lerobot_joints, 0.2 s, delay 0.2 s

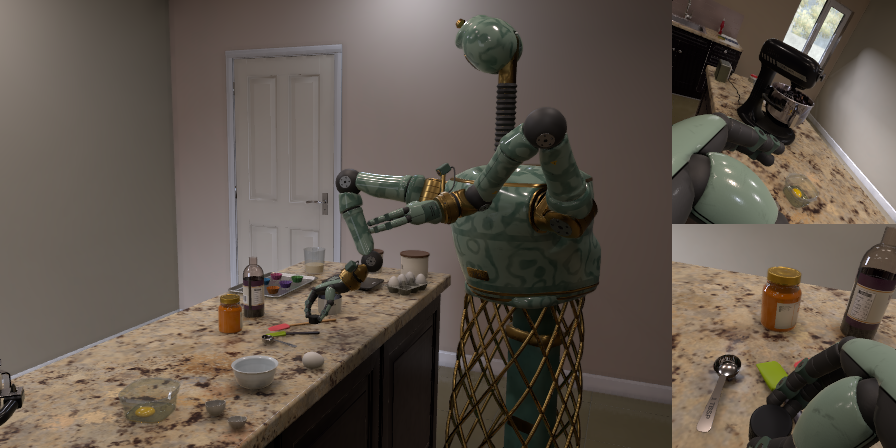R joints 113 57 -11 129 -12 73 34, 318 -365 872, 57 17 -80, 28 -96 0, 24, tips 13 19 104, 18 56 106, 3 56 105. L joints 141 14 59 143 32 72 31, 373 -44 1159, 44 -84 -32, -88 -47 2, 81, tips 13 10 103, 18 -89 104, 3 -89 105. Torso joints 740. Camera 1181 894 1347, -59 -79 -15, -80 59 0
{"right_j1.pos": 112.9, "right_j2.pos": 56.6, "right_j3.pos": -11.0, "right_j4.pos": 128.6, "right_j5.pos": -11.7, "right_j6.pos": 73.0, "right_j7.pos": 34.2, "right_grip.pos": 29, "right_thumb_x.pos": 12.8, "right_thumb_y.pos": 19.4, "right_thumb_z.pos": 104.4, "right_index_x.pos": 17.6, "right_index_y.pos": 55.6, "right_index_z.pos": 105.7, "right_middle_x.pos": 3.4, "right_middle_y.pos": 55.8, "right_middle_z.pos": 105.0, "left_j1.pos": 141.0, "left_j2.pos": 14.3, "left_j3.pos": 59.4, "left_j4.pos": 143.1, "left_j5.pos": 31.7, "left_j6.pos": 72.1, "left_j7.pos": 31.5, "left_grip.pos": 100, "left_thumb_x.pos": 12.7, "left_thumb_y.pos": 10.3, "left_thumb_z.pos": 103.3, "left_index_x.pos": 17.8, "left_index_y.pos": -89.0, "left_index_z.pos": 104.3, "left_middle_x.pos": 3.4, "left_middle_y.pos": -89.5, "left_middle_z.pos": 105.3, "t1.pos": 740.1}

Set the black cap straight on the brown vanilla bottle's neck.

{"right_j1.pos": 137.9, "right_j2.pos": 51.5, "right_j3.pos": -32.5, "right_j4.pos": 129.9, "right_j5.pos": -3.3, "right_j6.pos": 62.1, "right_j7.pos": 41.0, "right_grip.pos": 11, "right_thumb_x.pos": 13.2, "right_thumb_y.pos": 26.8, "right_thumb_z.pos": 102.9, "right_index_x.pos": 17.6, "right_index_y.pos": 49.6, "right_index_z.pos": 103.7, "right_middle_x.pos": 3.5, "right_middle_y.pos": 54.2, "right_middle_z.pos": 104.6, "left_j1.pos": 141.0, "left_j2.pos": 14.3, "left_j3.pos": 59.3, "left_j4.pos": 143.0, "left_j5.pos": 31.7, "left_j6.pos": 71.9, "left_j7.pos": 31.4, "left_grip.pos": 100, "left_thumb_x.pos": 12.7, "left_thumb_y.pos": 10.3, "left_thumb_z.pos": 103.3, "left_index_x.pos": 17.8, "left_index_y.pos": -89.0, "left_index_z.pos": 104.3, "left_middle_x.pos": 3.4, "left_middle_y.pos": -89.5, "left_middle_z.pos": 105.3, "t1.pos": 740.1}
